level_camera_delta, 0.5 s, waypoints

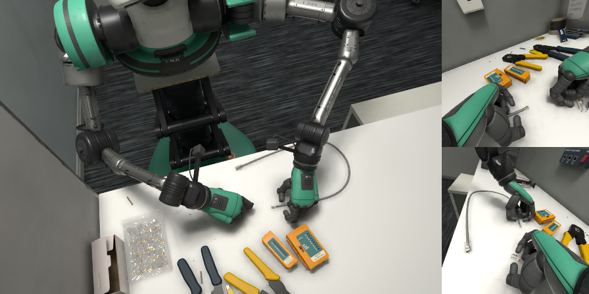R -34 796 332, 12 94 32, 94 0 -35, 11, tips 17 28 105, 18 66 107, 6 43 74, -10 40 66, -21 39 60. L 95 796 311, -37 93 -6, -16 0 99, 11, tips 18 -28 105, 18 -66 107, 6 -43 75, -10 -40 66, -22 -39 60. Camera 791, -8 84 54, 100 9 0

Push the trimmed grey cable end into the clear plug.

R500503499501500501495t501505501i501495500m500500499l501500500 L500502499501500500495t499496502i500505501m500500500r500500500l500500499
